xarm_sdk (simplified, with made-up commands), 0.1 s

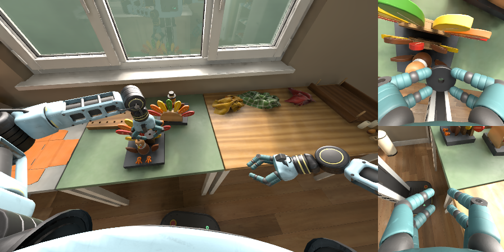R 323 -231 134, 2 73 -68, 100 -1 2, 23, tips 19 -20 131, 19 20 131, -19 20 131, -19 -20 131. L 444 218 144, 2 -1 -100, 39 -92 2, 28, tips 19 22 109, 19 -22 109, -19 -22 109, -19 23 109. Base. Camera 128 7 633, 62 6 -78, 9 -100 0
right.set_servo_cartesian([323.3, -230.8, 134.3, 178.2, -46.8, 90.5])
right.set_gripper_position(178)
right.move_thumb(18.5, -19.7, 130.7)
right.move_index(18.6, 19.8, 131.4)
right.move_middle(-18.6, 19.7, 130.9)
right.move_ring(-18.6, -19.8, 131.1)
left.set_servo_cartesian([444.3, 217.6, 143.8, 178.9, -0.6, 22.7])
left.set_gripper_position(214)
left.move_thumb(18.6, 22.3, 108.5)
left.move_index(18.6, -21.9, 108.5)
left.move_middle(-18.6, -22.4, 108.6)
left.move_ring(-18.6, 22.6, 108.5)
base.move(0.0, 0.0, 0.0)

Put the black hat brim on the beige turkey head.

right.set_servo_cartesian([323.2, -230.7, 134.3, 178.2, -46.7, 90.6])
right.set_gripper_position(177)
right.move_thumb(18.5, -20.1, 130.7)
right.move_index(18.6, 20.5, 130.5)
right.move_middle(-18.6, 19.3, 130.9)
right.move_ring(-18.6, -19.3, 131.2)
left.set_servo_cartesian([422.3, 262.9, 163.4, 179.8, 0.2, 22.3])
left.set_gripper_position(104)
left.move_thumb(18.7, 17.4, 105.7)
left.move_index(18.6, -16.0, 105.6)
left.move_middle(-18.6, -15.5, 104.6)
left.move_ring(-18.6, 17.6, 105.7)
base.move(0.0, 0.1, 0.0)
